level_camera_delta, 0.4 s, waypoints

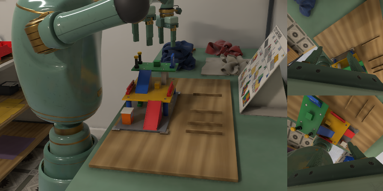R -14 243 1108, 0 100 -1, 53 -1 -85, 79. L 94 329 1423, 0 100 -1, 53 0 -85, 79. Base. Camera 1338, -2 38 92, 100 4 0

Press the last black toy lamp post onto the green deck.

done
